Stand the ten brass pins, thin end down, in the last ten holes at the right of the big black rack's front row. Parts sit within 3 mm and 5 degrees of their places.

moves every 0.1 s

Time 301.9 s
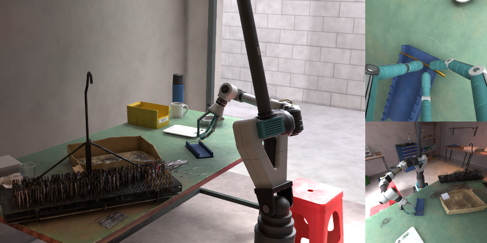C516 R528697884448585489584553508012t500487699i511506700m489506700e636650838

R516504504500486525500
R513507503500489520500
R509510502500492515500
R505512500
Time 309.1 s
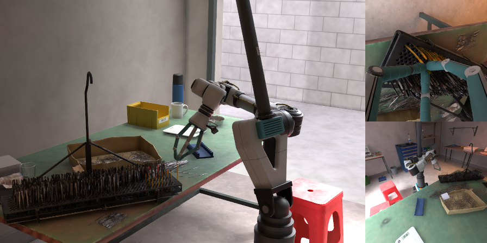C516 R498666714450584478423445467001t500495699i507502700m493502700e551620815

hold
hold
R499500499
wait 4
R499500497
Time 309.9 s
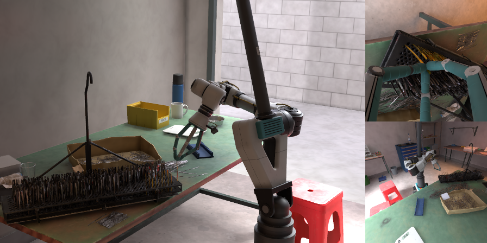C516 R498666714450584478423445467001t500495699i507502700m493502700e551620815

R498500496
R495502495
R493503494
R493504494
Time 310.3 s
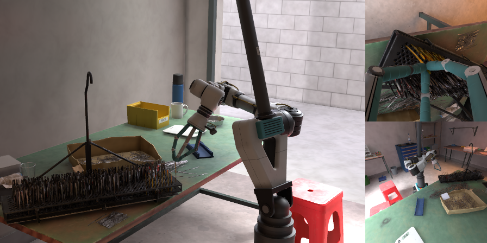C516 R496667713450584478423445467001t500495699i507502700m493502700e550620814

R494505495
R497505496
R499506498
R500505498
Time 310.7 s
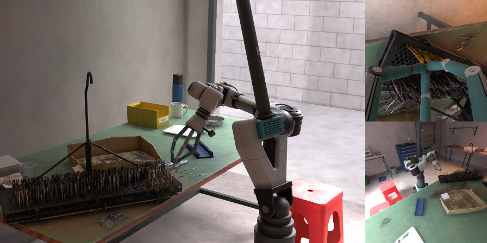C516 R495669712450584478423445467001t500495699i507502700m493502700e548621814

hold
R500501499
hold
hold
R500502499
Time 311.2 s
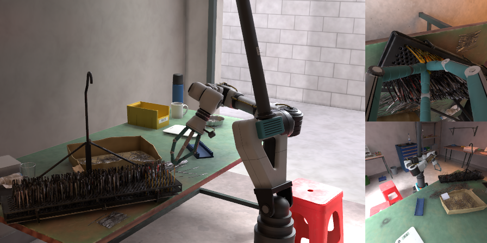C516 R495670712450584478423445467001t500495699i507502700m493502700e548622814

R500504499
R500508499
R501512499
R501515499499500501500
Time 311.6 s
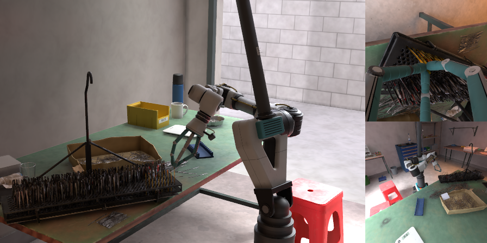C516 R495673712450584478423445467001t500495699i507502700m493502700e548623814

R501516499
R501515500
R501514500499500501500
R500511499
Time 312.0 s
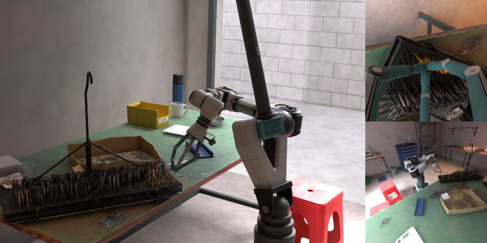C516 R495678713449583477424444467001t500495699i507502700m493502700e549627815

R500508499
R500505498
R500503498
hold
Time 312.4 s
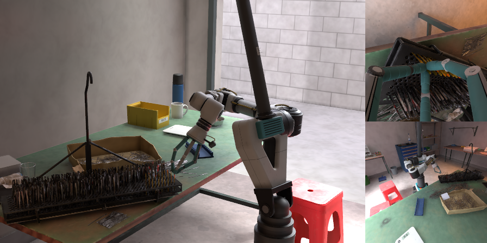C516 R495680712448582476424443468000t500495699i507502700m493502700e549629816

R500501499
hold
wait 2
Rt500499500i496499499m504499498
Rt500495501i500502500m500501499
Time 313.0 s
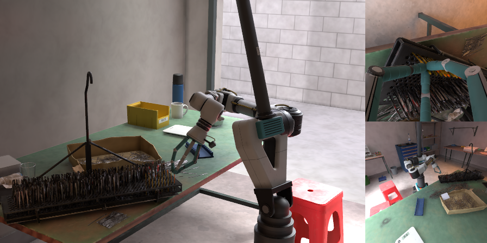C516 R495680713448582476424443468001t500494699i507503700m493503700e550629816

Rt500491501i504504500m495504500
Rt500491501i506505500m494505500
Rt500495500m495504500
hold
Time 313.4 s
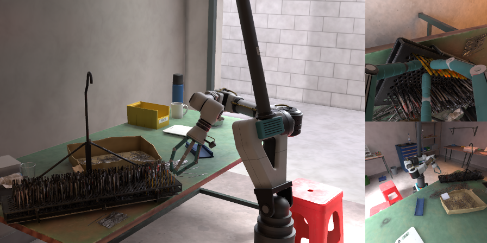C516 R495680713448582476424443468018t500485699i513508700m487508700e549629816

Rm499500500
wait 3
R502496499
R504493500
R507487502
R509482503t500497500i502501500m498501500
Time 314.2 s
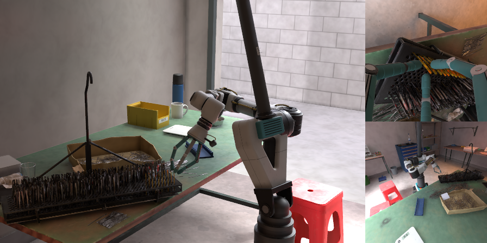C516 R496678713449582476424443468018t500485699i513508700m487508700e550628816

R508477502t500492500i507504500m493504500
R505474501t500487500i511507500m488507500
R499471498t500484500i514508500m486509500
R495469497t500483500i515509500m485509500
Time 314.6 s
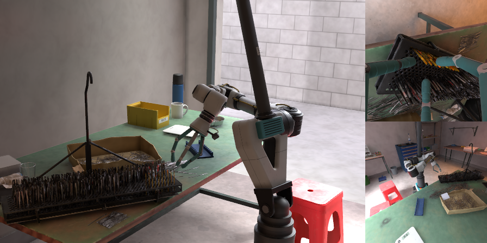C516 R498670714448582476424443468044t500471699i524514700m475514700e551623817

R493468495t500483500i515509500m485509500
R491468495t500483500i516509500m485509500
R491469495t500484500i515508500m485508500
R492471495
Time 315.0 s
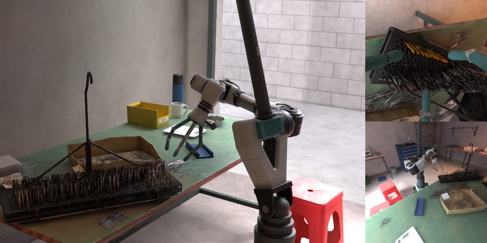C516 R496660713449582476424443468089t500449700i544525700m456526700e550617815

R493476495
R495483496
R497490497
hold
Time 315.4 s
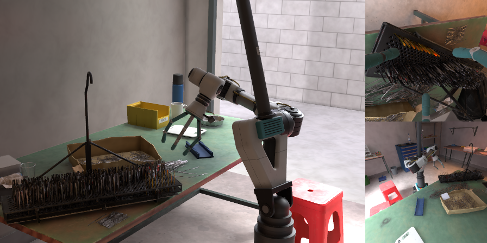C516 R494654712449582476424443468099t500444699i549528700m451528700e550614813

hold
hold
hold
hold
